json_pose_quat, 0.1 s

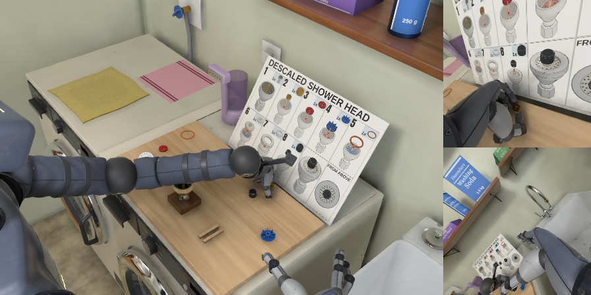R 458 -273 315, 50 86 -10, 86 -51 -7, 96, tips 15 -12 123, 21 106 124, 4 106 125, -13 107 122, -28 104 102. L 719 94 21, 20 -19 -96, -68 -73 1, 14, tips 17 -26 106, 17 -68 108, 6 -44 74, -10 -40 66, -21 -39 60. Camera 89 -569 930, 44 63 -64, 82 -57 0
{"right": {"position": [0.458, -0.273, 0.315], "rotation": [0.353, -0.654, -0.347, -0.571], "gripper": 0.096, "thumb": [0.015, -0.012, 0.123], "index": [0.021, 0.106, 0.124], "middle": [0.004, 0.106, 0.125], "ring": [-0.013, 0.107, 0.122], "little": [-0.028, 0.104, 0.102]}, "left": {"position": [0.719, 0.094, 0.021], "rotation": [0.053, 0.921, -0.364, 0.127], "gripper": 0.014, "thumb": [0.017, -0.026, 0.106], "index": [0.017, -0.068, 0.108], "middle": [0.006, -0.044, 0.074], "ring": [-0.010, -0.040, 0.066], "little": [-0.021, -0.039, 0.060]}}

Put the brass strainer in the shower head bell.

{"right": {"position": [0.457, -0.273, 0.316]}, "left": {"position": [0.720, 0.095, 0.018], "rotation": [0.053, 0.921, -0.363, 0.127], "gripper": 0.015, "ring": [-0.011, -0.040, 0.066]}}
